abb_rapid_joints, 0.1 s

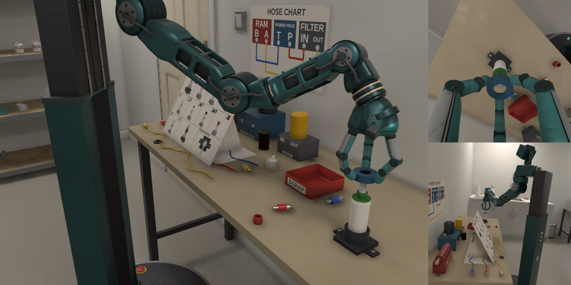R joints 23 52 67 -13 -82 -161, 626 -254 179, 0 0 -100, -72 69 0, 43, tips 0 -28 152, 26 15 152, -27 16 152. Torso joints 621. Base. Camera 418 -1008 527, -14 92 -36, 99 14 -2
MoveAbsJ [22.5,52.0,67.2,-13.5,-81.5,-161.4], vmax, fine, tool0;
g_MoveTo 42.9;
Set_thumb [0.0,-28.3,152.1];
Set_index [25.5,14.7,151.9];
Set_middle [-27.2,15.7,152.0];
Set_torso [621.5];
Set_base [0.0,0.0,0.0];

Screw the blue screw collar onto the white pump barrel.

MoveAbsJ [23.1,49.8,65.6,-10.5,-76.9,-165.1], vmax, fine, tool0;
g_MoveTo 28.2;
Set_thumb [0.0,-15.4,146.9];
Set_index [9.5,6.7,145.8];
Set_middle [-11.1,6.2,145.5];
